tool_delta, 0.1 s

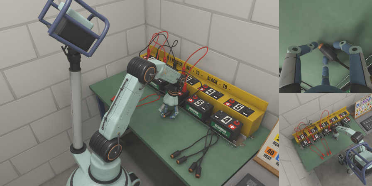R 119 929 986, -23 96 -12, 85 27 46, 49, tips 0 -32 146, 28 16 146, -28 17 146. Base. Camera 949, -3 61 80, 100 5 0

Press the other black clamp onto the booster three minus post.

R500500500500500500491t500505500i496498500m504497500 B500500500
